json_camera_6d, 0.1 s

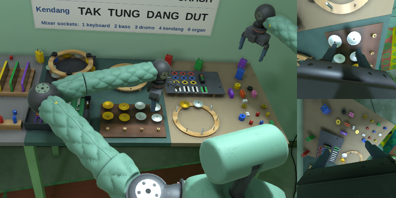R 494 -223 1635, -10 73 67, 66 56 -51, 110. L 32 26 1603, -9 73 67, -31 62 -72, 60. Base. Camera 1166, 10 -74 -67
{"right": {"position": [0.494, -0.223, 1.635], "rotation": [0.749, -0.392, 0.535, 0.656, 0.555, -0.511], "gripper": 0.110}, "left": {"position": [0.032, 0.026, 1.603], "rotation": [0.946, 0.277, -0.168, -0.310, 0.623, -0.719], "gripper": 0.060}, "base": [0.000, 0.000, 0.000]}

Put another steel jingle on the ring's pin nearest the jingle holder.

{"right": {"position": [0.493, -0.223, 1.634], "rotation": [0.749, -0.392, 0.534, 0.656, 0.555, -0.511], "gripper": 0.110}, "left": {"position": [-0.002, 0.036, 1.586], "rotation": [0.886, 0.374, -0.275, -0.453, 0.567, -0.687], "gripper": 0.060}, "base": [0.000, 0.000, 0.000]}
